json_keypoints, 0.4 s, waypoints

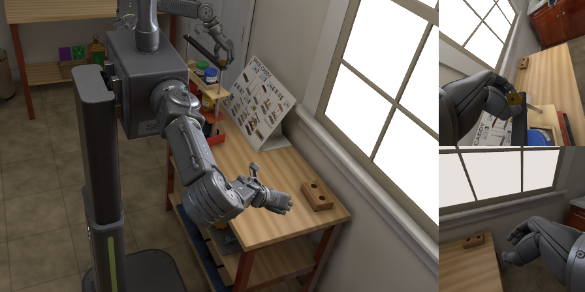R 371 -330 302, 46 54 -71, 77 -64 0, 24, tips 13 21 104, 18 58 106, 3 58 105, -11 58 103, -23 60 91. L 453 310 421, -1 1 -100, -63 78 1, 22, tips 13 -23 104, 18 -59 105, 3 -57 105, -11 -51 102, -23 -53 91. Base. Camera -264 -1059 1240, 38 68 -63, 91 -40 11
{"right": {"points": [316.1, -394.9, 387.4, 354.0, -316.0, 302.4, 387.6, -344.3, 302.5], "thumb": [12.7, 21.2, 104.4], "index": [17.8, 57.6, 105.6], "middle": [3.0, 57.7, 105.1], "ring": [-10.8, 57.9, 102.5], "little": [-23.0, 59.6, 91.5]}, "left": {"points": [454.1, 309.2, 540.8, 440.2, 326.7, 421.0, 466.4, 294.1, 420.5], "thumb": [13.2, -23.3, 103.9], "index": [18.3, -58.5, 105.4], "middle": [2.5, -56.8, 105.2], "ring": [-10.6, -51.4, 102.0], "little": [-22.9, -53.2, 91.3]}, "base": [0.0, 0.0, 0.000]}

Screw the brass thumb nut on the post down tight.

{"right": {"points": [316.2, -394.6, 387.5, 354.1, -315.8, 302.5, 387.7, -344.0, 302.6]}, "left": {"points": [454.9, 309.7, 541.1, 455.8, 323.2, 421.1, 452.5, 296.3, 421.1], "thumb": [14.1, -39.0, 99.0], "index": [17.1, -45.5, 102.4], "middle": [3.9, -50.5, 103.7], "little": [-22.9, -53.1, 91.3]}}
